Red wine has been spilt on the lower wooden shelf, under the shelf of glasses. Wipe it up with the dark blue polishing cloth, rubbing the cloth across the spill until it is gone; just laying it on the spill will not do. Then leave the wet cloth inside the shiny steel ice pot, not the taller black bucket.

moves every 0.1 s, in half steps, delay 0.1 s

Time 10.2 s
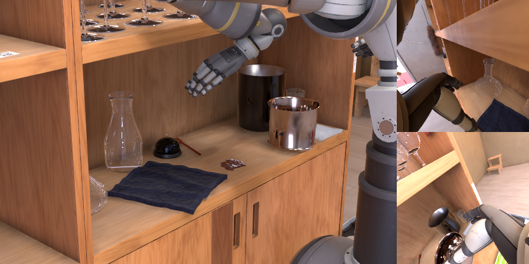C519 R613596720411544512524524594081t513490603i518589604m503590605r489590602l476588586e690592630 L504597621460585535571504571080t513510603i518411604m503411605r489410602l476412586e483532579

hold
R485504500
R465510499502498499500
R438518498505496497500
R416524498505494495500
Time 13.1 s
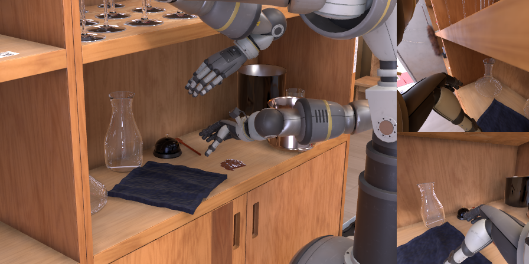C519 R503649657424565502488483598081t513490603i518589604m503590605r489590602l476588586e619618646 L504597621460585535571504571080t513510603i518411604m503411605r489410602l476412586e483532579

R430556467e405474514
R444550485501498498500e414470518
R460542493e432472513
R472530497e446474508
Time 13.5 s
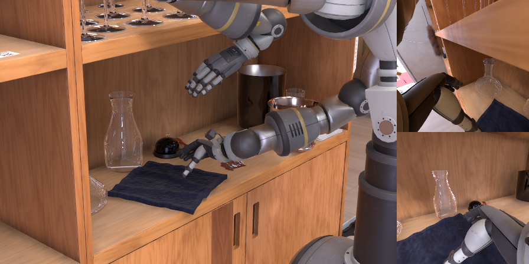C519 R488660650424565501486482597081t513490603i518589604m503590605r489590602l476588586e596611647 L504597621460585535571504571080t513510603i518411604m503411605r489410602l476412586e483532579

R484520498e466484503
R494506500500500500500e485494500
R500502500e498500501
hold
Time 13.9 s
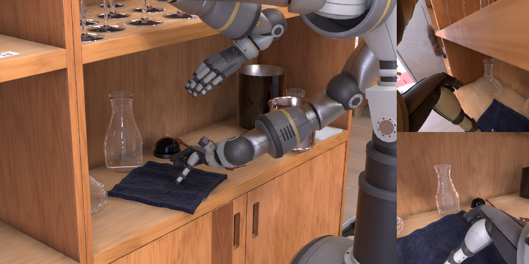C519 R486663650424565501486482597081t513490603i518589604m503590605r489590602l476588586e591609647 L504597621460585535571504571080t513510603i518411604m503411605r489410602l476412586e483532579

hold
R500510500
R500528500501502498500
R500536500
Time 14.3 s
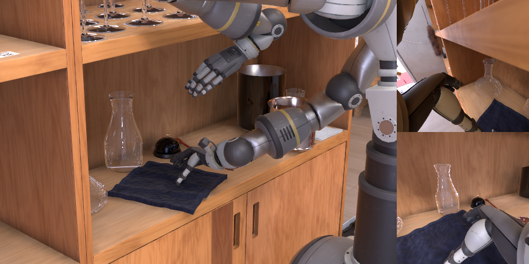C519 R486664650425566501486482597081t513490603i518589604m503590605r489590602l476588586e591609647 L504597621460585535571504571080t513510603i518411604m503411605r489410602l476412586e483532579

R500532500
R501526498
R500518500
R520514503
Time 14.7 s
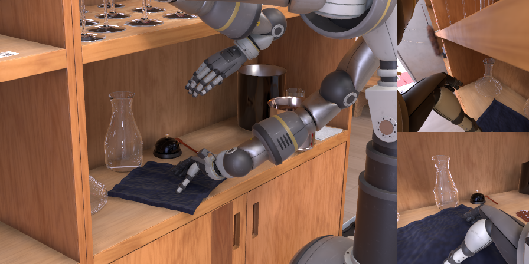C519 R486671650425566502487482597081t514489603i518589604m503590605r490590602l476588586e587607644 L504597621460585535571504571080t513510603i518411604m503411605r489410602l476412586e483532579

R554514508
R584512518t496500500
R602510529t493500500
R602510544t492500500r497499501
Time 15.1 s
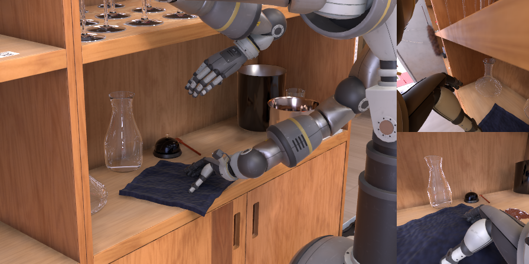C519 R497672652425566502486482597081t518490603i518589604m503590605r491591602l478588585e597612648 L504597621460585535571504571080t513510603i518411604m503411605r489410602l476412586e483532579

R598512558t491500499
R590512572t489500499l498499500
R584514581t488501499r496498500
R578514581t488501500l497500500
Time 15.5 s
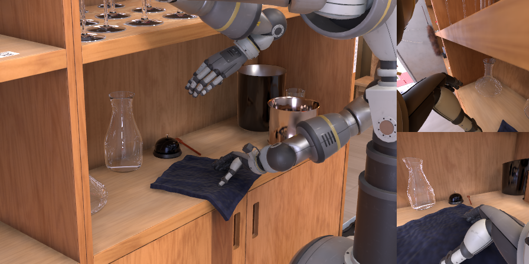C519 R515672665425566502486482597081t518488603i518589604m503590605r492591602l478588586e618616659 L504597621460585535571504571080t513510603i518411604m503411605r489410602l476412586e483532579

R574514578t487503500l497498502
R566514572t486504500r495499500
R558514561t485505500l497499501
R530514529t485505500r495500501l496501500
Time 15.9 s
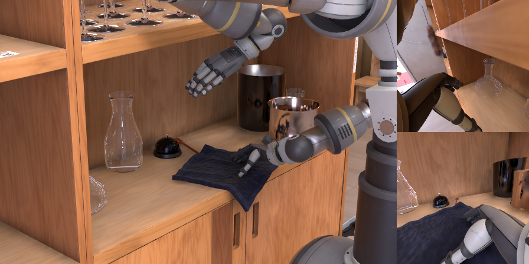C519 R529672680424565501486482597081t517487603i518589604m503590605r491589602l478586587e634613670 L504597621460585535571504571080t513510603i518411604m503411605r489410602l476412586e483532579

R493514488t484505500r495501501
R461514452t484506500r495501501l496501499
R439516428t485504499r496498501
R427516418r498495501
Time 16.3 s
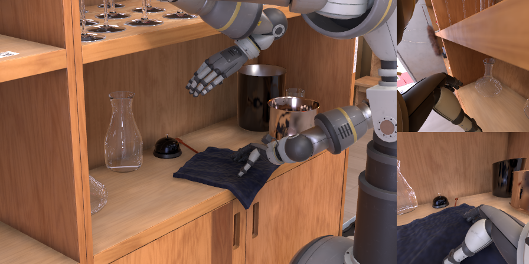C519 R525671676425566502487482598081t514493604i518589604m503590605r487594601l475588586e632614668 L504597621460585535571504571080t513510603i518411604m503411605r489410602l476412586e483532579

R423514417t485499497r499494502l498500500
R424514428t486496496r500493502
R426514445t487494496r500493502l499501500
R452514487t488493496r501494502
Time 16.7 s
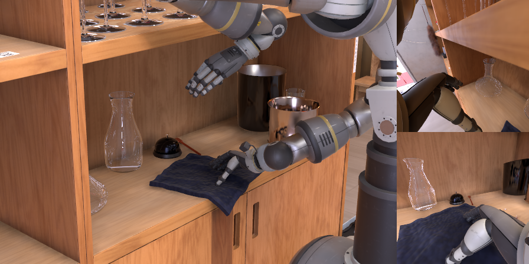C519 R510671661425566501487483598081t511495604i518589604m503590605r487592602l475587586e618616656 L504597621460585535571504571080t513510603i518411604m503411605r489410602l476412586e483532579

R489512534t489494496r501494502l500500499
R524512571t490497497l501500500
R545510593r499500500l501500500
R563512596t491505500r499502499
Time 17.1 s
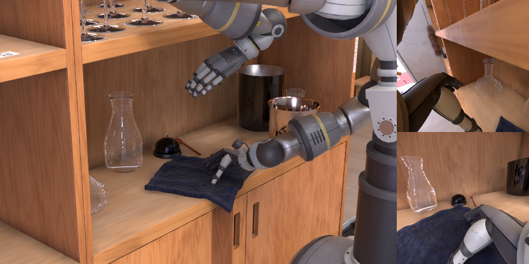C519 R510671670425566501486483598081t510483600i518589604m503590605r490585604l476588586e617616659 L504597621460585535571504571080t513510603i518411604m503411605r489410602l476412586e483532578

R573512592t492507501r498504499
R570512579t493508501r498504499
R563512567t493508502r497504499l499501499
R532512534t494507501r497503499
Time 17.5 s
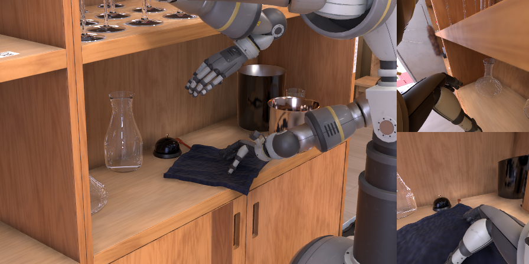C519 R522671686425566501486483598081t513487602i518589604m503590605r490588603l477588586e629614668 L504597621460585535571504571080t513510603i518411604m503411605r489410602l476412586e483532579

R492512490t494506501r497503499l499500500
R457512451502500499500t495506501l499500500
R437514427t497504501l500498501
R431514417t496502500r499498501l500496502
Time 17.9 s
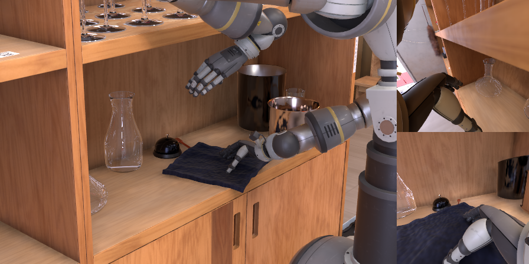C519 R516671680425566502487482598081t516494604i518589604m503590605r488594600l476589585e623615663 L504597621460585535571504571080t513510603i518411604m503411605r489410602l476412586e483532579

R430512413t494500499r499496502l500495502
R440512415t492498498r500494502l500494503
R455512422t493496498r500493503l500494503
R490514454t493494498r500493503l499493503
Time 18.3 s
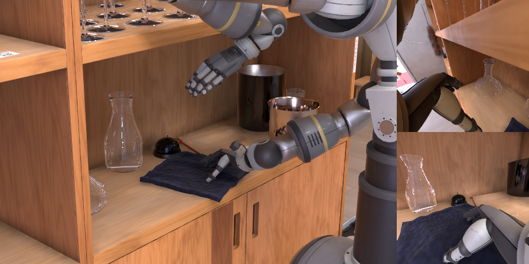C519 R505672665425566502487481597080t517497604i518589604m503590605r489594601l477586586e613616654 L504597621460585535571504571080t513510603i518411604m503411605r489410602l476412586e483532579

R530514498t492494498r499493502l499493504
R563514536t492494497r499493502l499493503
R583514562t492497498l497494503
R587516575t492501499
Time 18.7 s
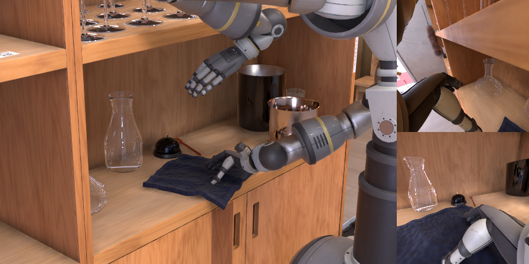C519 R511671666424565502486481597081t517491602i518589604m503590605r492587603l481579589e616617653 L504597621460585535571504571080t513510603i518411604m503411605r489410602l476412586e483532578

R583516582t494503501r496500500l495498501
R574514578t492504501r495502500l494500500
R566514570t493504501r494503499l493501500
R536514537t493503500r494504499l492501500
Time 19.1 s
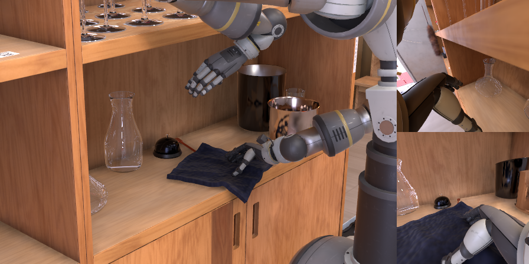C519 R525671681425566502486481597081t517491603i518589604m503590605r492586603l481578589e631616662 L504597621460585535571504571080t513510603i518411604m503411605r489410602l476412586e483532578

R496514493r494504499
R464516455t493502500r494504499
R440514430l495497501
R427514416r498497501l496494502
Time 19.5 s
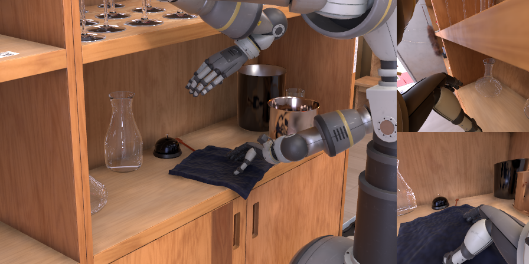C519 R523671678425566503487480597081t517496603i518589604m503590605r487595601l476584587e632616661 L504597621460585535571504571080t513510603i518411604m503411605r489410602l476412586e483532579

R422514411r499495502l497492503
R424514413r500494502l497491504
R423514417r501493502
R426514430r501493502
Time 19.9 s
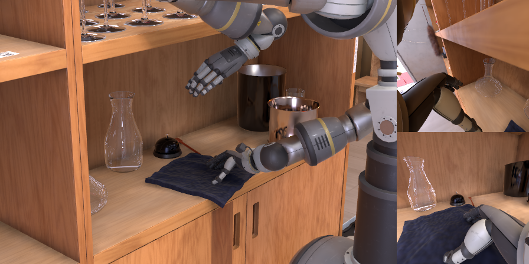C519 R508671662425566503487480597080t517497603i518589604m503590605r487594601l476584587e617617649 L504597621460585535571504571080t513510603i518411604m503411605r489410602l476412586e483532579

R430514446t493498500r501493502l498492503
R449512466r501494502l498492503
R476512481l498492503
Rt493498499
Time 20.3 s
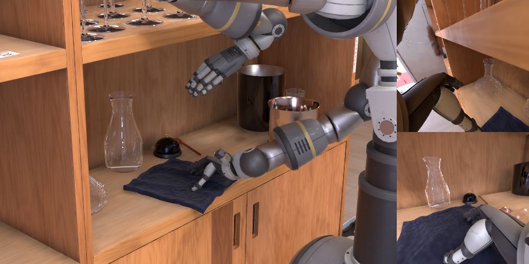C519 R496671652425566503487481597080t516496604i518589604m503590605r489589602l476582588e602614641 L504597621460585535571504571080t513510603i518411604m503411605r489410602l476412586e483532579

Rl498493502
Rl498493502
Rl498493502
Rr500498501l498493502
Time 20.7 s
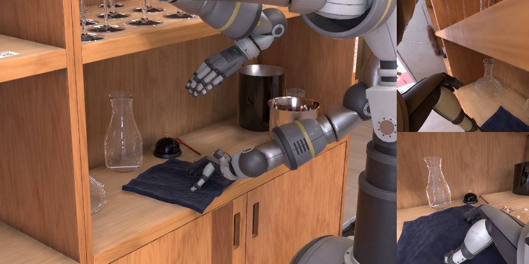C519 R495671652425566503487481597080t515497604i518589604m503590605r489589602l477580589e601614641 L504597621460585535571504571080t513510603i518411604m503411605r489410602l476412586e483532579

hold
Rl498493502
Rr500499501l499494502
Rl499494502
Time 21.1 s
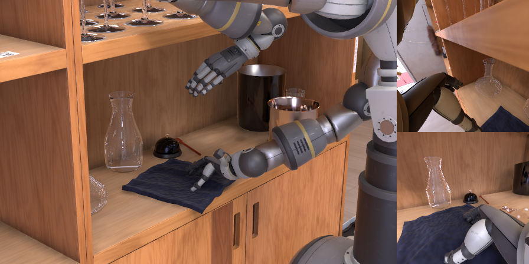C519 R495671652425566503487481597080t515497604i518589604m503590605r490589603l478579589e601614641 L504597621460585535571504571080t513510603i518411604m503411605r489410602l476412586e483532578

R501514498l499494502
Rr499499500l499494502
hold
Rr499500500l499494502
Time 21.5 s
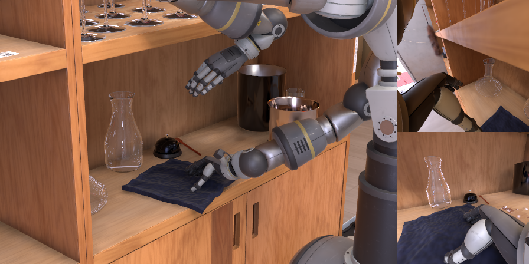C519 R495671652425566502487481597080t515497604i518589604m503590605r490589603l479579589e601614641 L504597621460585535571504571080t513510603i518411604m503411605r489410602l476412586e483532578

Rr499500500
hold
Rl499495501
Rt493497499r498500499
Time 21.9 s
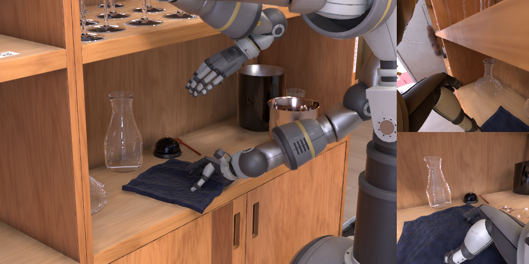C519 R495671652425566502487481597080t515497604i518589604m503590605r490589603l480578589e601614641 L504597621460585535571504571080t513510603i518411604m503411605r489410602l476412586e483532579

hold
hold
Rr498500500
hold
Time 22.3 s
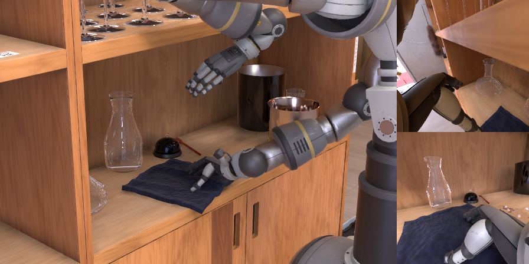C519 R495671652425566502486482597080t515497604i518589604m503590605r490590601l480577589e601614641 L504597621460585535571504571080t513510603i518411604m503411605r489410602l476412586e483532579

Rr498500501
hold
Rt493498499
Rr498501500l498496501
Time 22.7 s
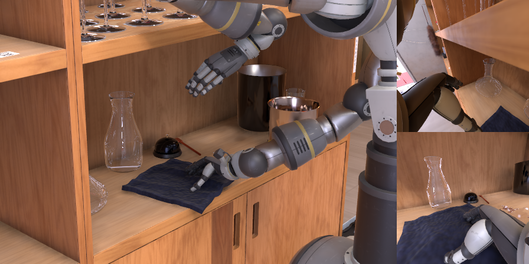C519 R495671652425566502486482597080t515497604i518589604m503590605r490590602l481577589e601614641 L504597621460585535571504571080t513510603i518411604m503411605r489410602l476412586e483532579

hold
hold
hold
Rl497496502
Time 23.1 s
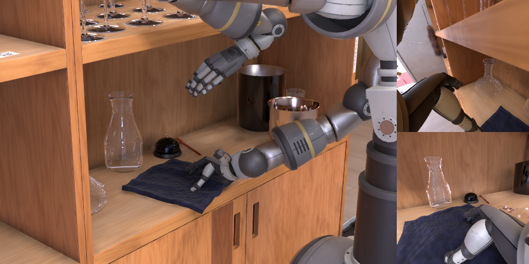C519 R495671652425566502486481597080t515497604i518589604m503590605r489590602l480577589e601614641 L504597621460585535571504571080t513510603i518411604m503411605r489410602l476412586e483532579

hold
hold
hold
hold
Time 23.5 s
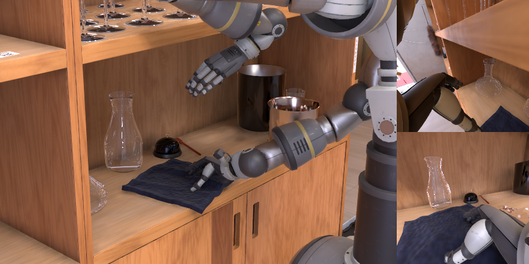C519 R495671652425566502486481597079t515497604i518589604m503590605r489590602l480577589e601614641 L504597621460585535571504571080t513510603i518411604m503411605r489410602l476412586e483532579

Rl498496501
hold
Rr499500500l498497501
hold
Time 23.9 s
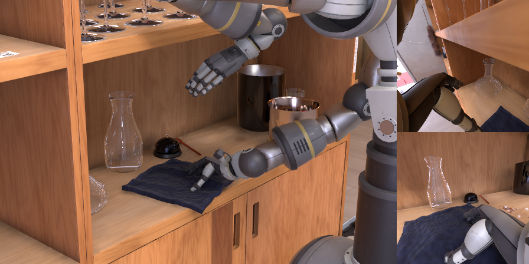C519 R495671652425566502486481597079t515497604i518589604m503590605r489590602l480577589e601614641 L504597621460585535571504571080t513510603i518411604m503411605r489410602l476412586e483532579

R508514500
R534514505
R565514513
R589516524498500499500
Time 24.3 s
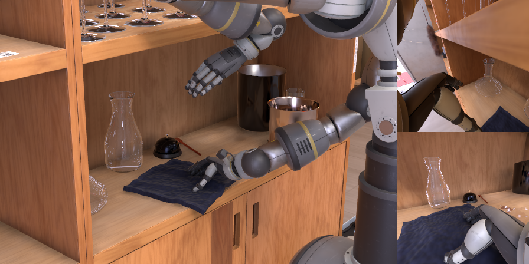C519 R499671652425566502486481597080t516497604i518589604m503590605r490590602l481577589e603614641 L503597621460585535571504571080t513510603i518411604m503411605r489410602l476412586e483532579

R596516536
R594518550l496499501
R589518561t492500500r497501500
R582518572r496501500l495500500
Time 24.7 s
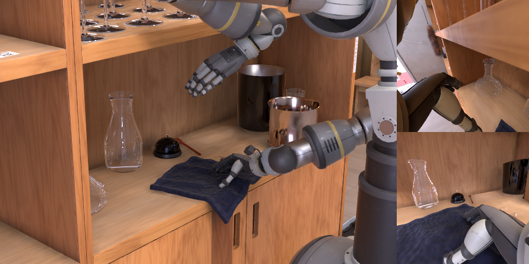C519 R516672660424565501485482597081t516495603i518589604m503590605r491590602l483576589e622618647 L504597621460585535571504571080t513510603i518411604m503411605r489410602l476412586e483532578

R577518577t490501500
R571518575t490501499r495501500l495501500
R566518570
R560518564t489501499r494502500l495500501
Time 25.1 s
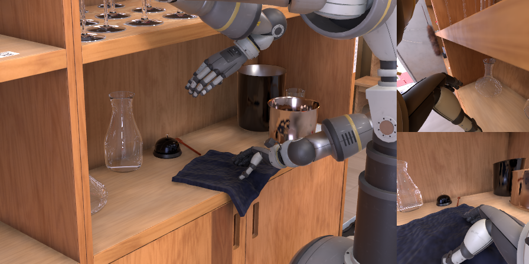C519 R529672674424565501485482597081t517493603i518589604m503590605r492590602l483577589e636617655 L504597621460585535571504571080t513510603i518411604m503411605r489410602l476412586e483532579

R546516545l494500501
R511516507t489502500r493501500
R475514469r493500500
R447514436
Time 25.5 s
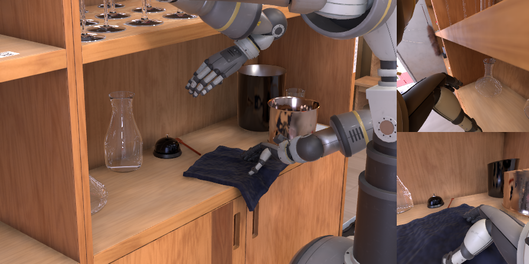C519 R534672679424565502486481597081t517495603i518589604m503590605r489594601l480580588e642616659 L504597621460585535571504571080t513510603i518411604m503411605r489410602l476412586e483532578

R429514419r497495501
R421512417r498493502l497495502
R418510426r499492503l497494502
R410510449t491497499r499492503
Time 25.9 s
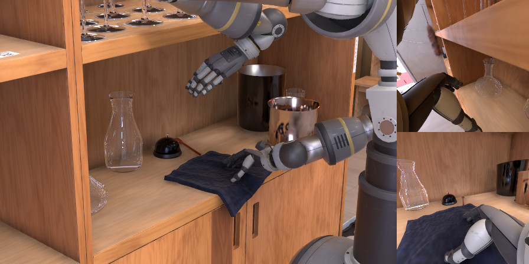C519 R520671665425566502486482597079t515498604i518589604m503590605r487595600l478581588e631618649 L504597621460585535571504571080t513510603i518411604m503411605r489410602l476412586e483532579

R410510482r500492503l498494502
R441512534r500493502
R481514580t494499499r501494501l498496502
R517514608l498498501
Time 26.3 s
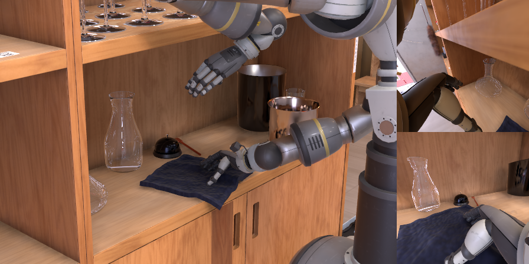C519 R505671664424565501486482597081t512492603i518589604m503590605r489586603l479575590e614617645 L504597620460585535571504571080t513510603i518411604m503411605r489410602l476412586e483532579

R538516614r499501500l498499500
R559516603r498503500l497500500
R571516591r497504500l497502500
R569516576r497505499
